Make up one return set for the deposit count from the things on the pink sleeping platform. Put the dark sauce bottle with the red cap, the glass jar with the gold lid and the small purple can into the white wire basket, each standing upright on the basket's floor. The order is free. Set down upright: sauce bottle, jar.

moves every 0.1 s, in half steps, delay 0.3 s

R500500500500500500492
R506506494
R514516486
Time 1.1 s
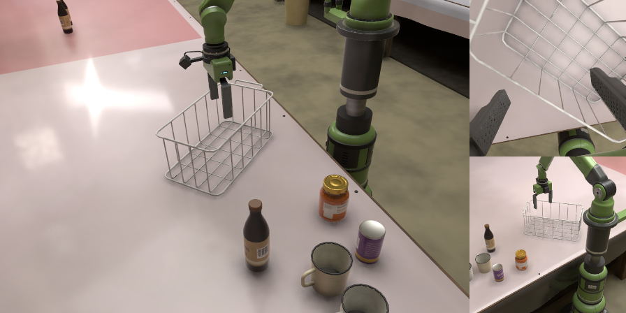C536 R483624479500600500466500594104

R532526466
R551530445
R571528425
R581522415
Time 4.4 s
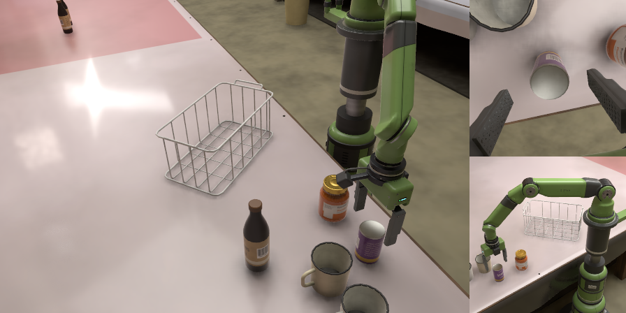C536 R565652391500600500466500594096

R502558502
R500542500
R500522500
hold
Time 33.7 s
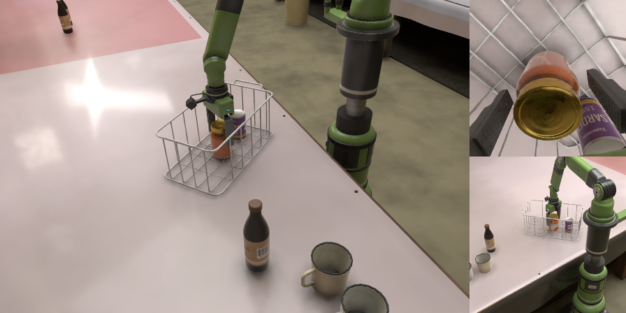C536 R480657497500600500447500585096

R515412426496488504500
R523432402496484504500
R523446388496482506500
R527462382494482506500
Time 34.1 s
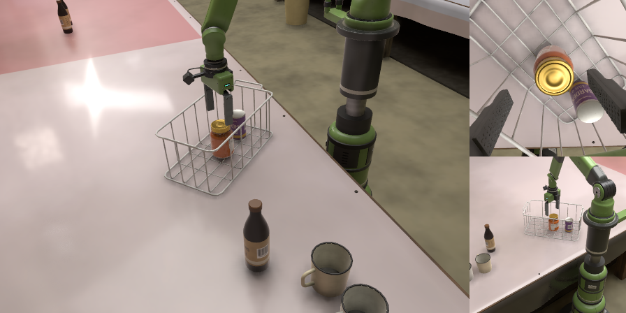C536 R481637492498600499444500583094

R526470380492482506500
R526476378492482506500
R526480376492484508500
R526486376492484508500
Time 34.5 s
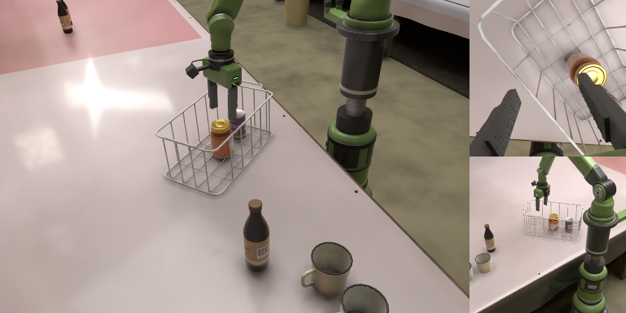C536 R485627470494600495435500576072

R526488376492486506500
R526492376492486506500
R526494374490488506500
R528496376490488506500
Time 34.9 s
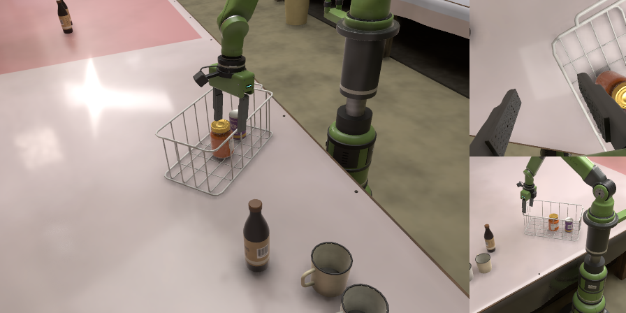C536 R490623447490599490427499568072

R528496374490490506500
R528500376492490506500
R526502376492490504500
R527506382494490504500
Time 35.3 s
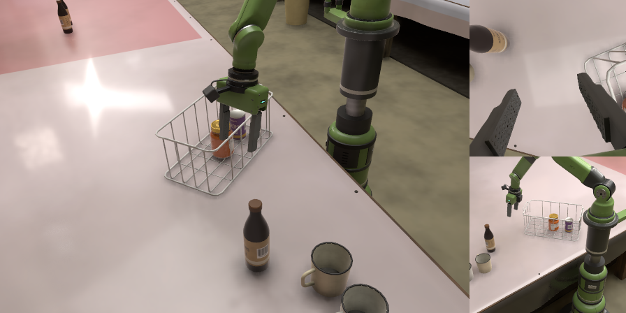C536 R495622422487598484422500562072

R525510392494490504500
R519516420496492502500
R511518448
R504514474498498500500
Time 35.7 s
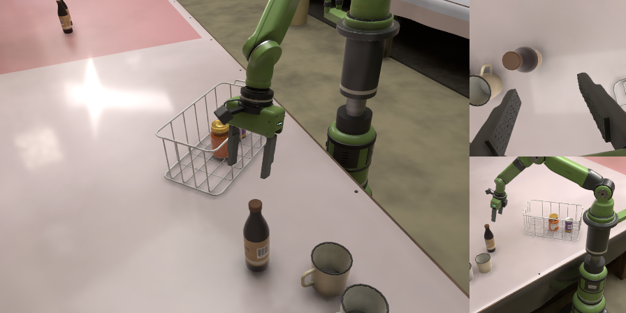C536 R501622399485597479418500557072

hold
hold
hold
hold
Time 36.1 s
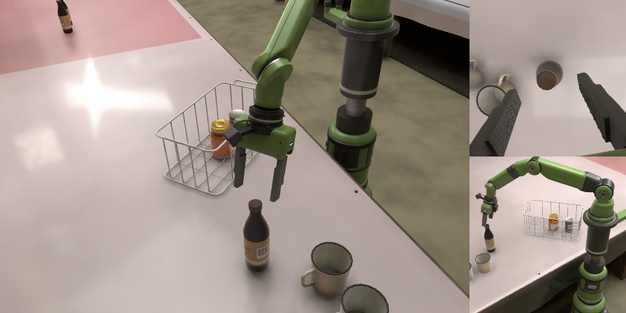C536 R503625390485596477416500555072

hold
R502512502
R502524500
R500540498
R496546492
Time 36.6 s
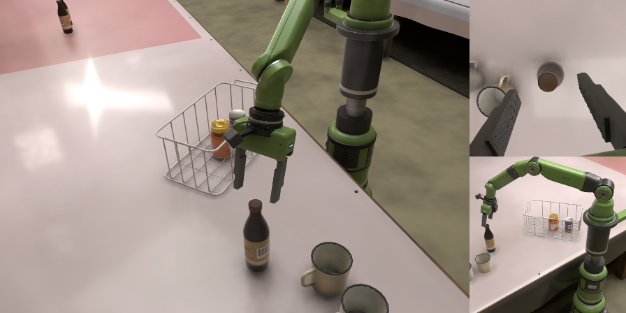C536 R503626390485596477416500554072

R494544492
R496532494
R498516496
hold
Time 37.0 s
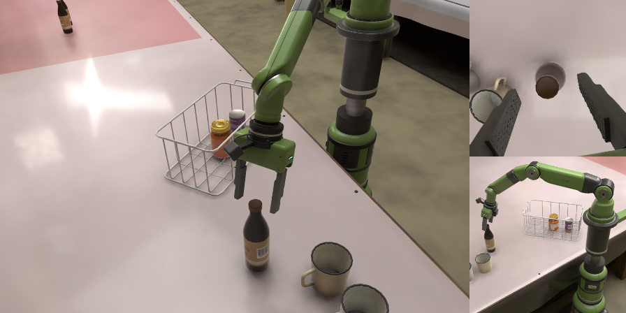C536 R502634389485596477416500554072

hold
R500500500500500500460
R500500500500500500460
R500500500500500500460
R500500500500500500460
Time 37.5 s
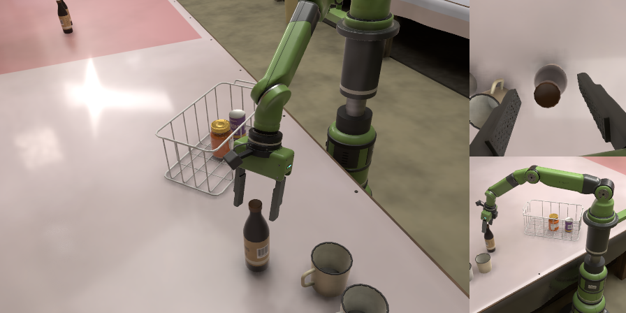C536 R502636388485596477416500554072

R500500500500500500460
R500500500500500500462
hold
hold
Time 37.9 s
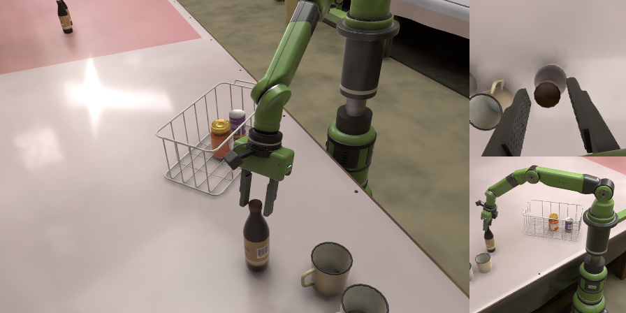C536 R502636388485596477416500554030

R500498500
R500488500
R498476500
R498458498
R498448498
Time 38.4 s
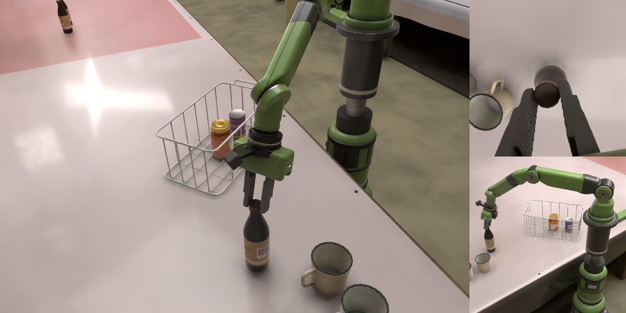C536 R502636388485596477416500555027

R500448500
R500458500
R500476500
hold
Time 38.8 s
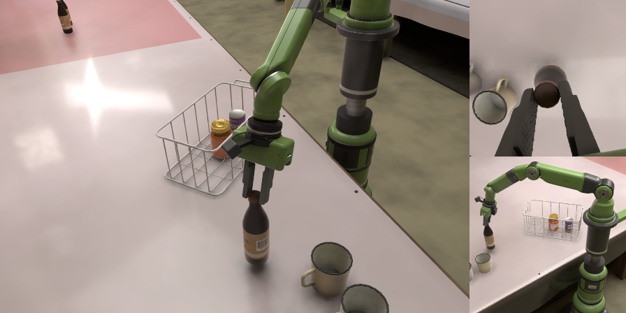C536 R502627388485596477416500555027

hold
hold
R500482500
R498462504
R492432514498502502500
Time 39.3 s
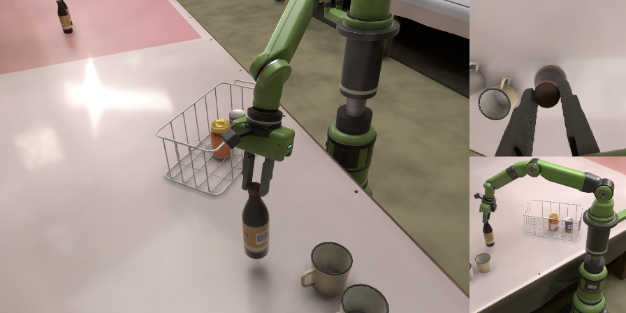C536 R502625388485596477416500554027

R486414528498506500500
R477404548500510500500
R469408566500512500500
R461418585500514500500
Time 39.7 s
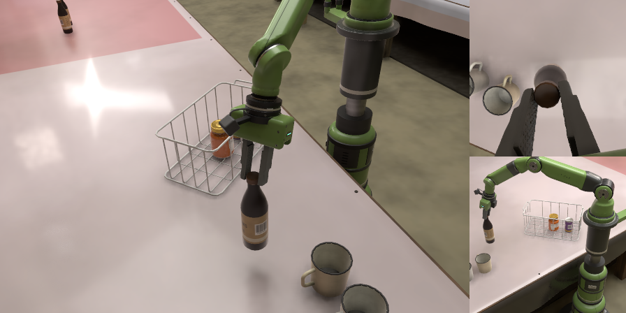C536 R501614391484596477417500556027

R457428595500516500500
R453440601500520500500
R451448603500522500500
R449456609500522500500
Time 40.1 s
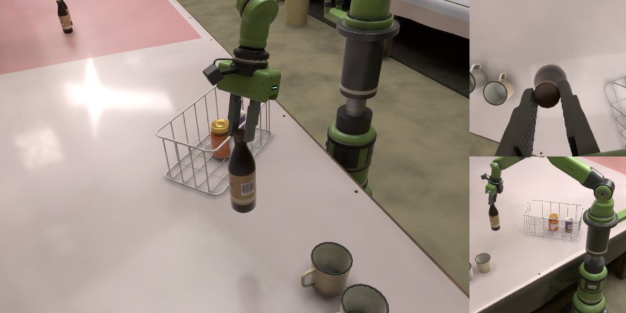C536 R494598406483596478422500563027

R449462609500522500500
R447468611500524500500
R447472611500526500500
R447476613502526500500
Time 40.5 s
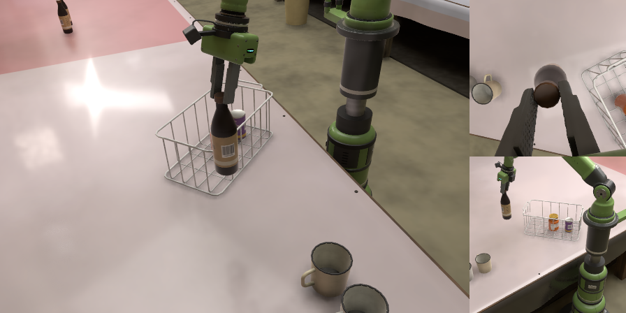C536 R485589426480596481432500573027

R447480613502526502500
R449492611500526500500
R451510609500524500500
R457542595500522500500
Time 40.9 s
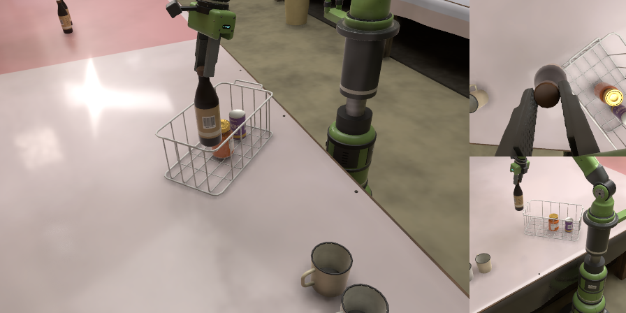C536 R475585447477596485445500584027

R463570578500518500500
R475598556500514500500
R481610542502510500500
R490618526502506500500
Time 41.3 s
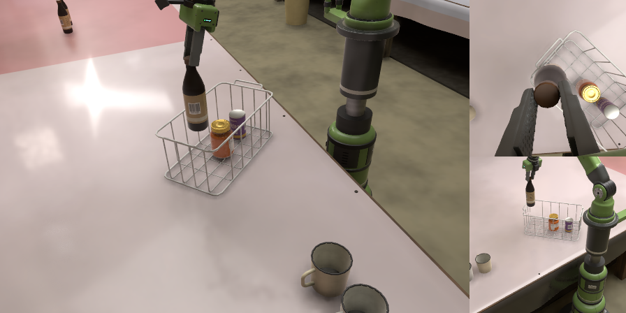C536 R466592466475596488459501591027

R492618516500504500500
R498614508
R500604504
R500582502
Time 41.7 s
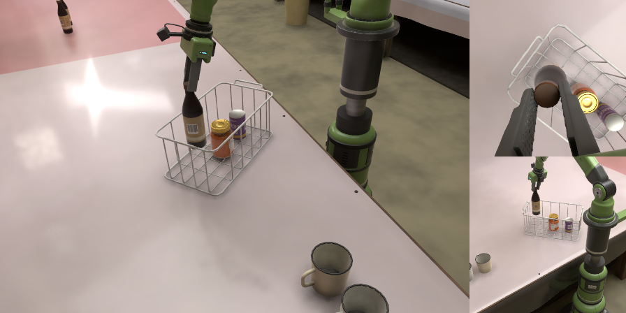C536 R463614472474596490463500593027

R500560500
R500538500
R502522500
R502510500
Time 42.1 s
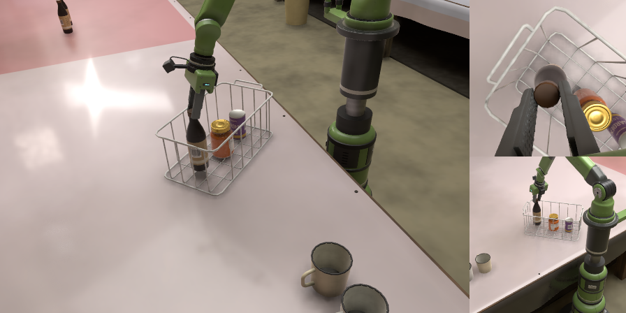C536 R463631473474596490464500593027

hold
hold
R500504500500500500529
hold
hold
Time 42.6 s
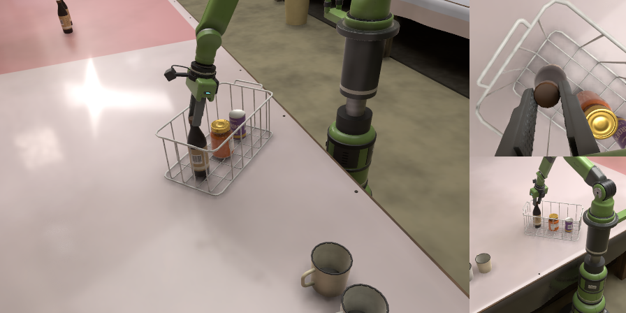C536 R463634473474596490464500593027

hold
hold
hold
hold
hold
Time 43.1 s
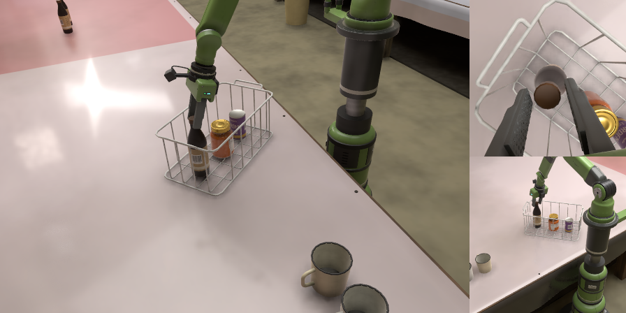C536 R463635473474596490464500593054

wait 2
R500486500
R500470500
R500444500
R500428500
R500414500
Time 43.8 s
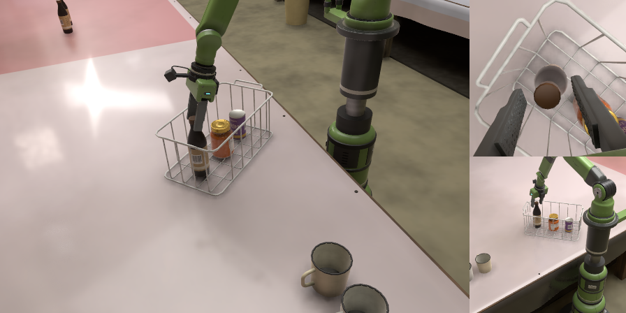C536 R463633473474596490464500593056

R500416500
R500432500
R500454500
R500476500
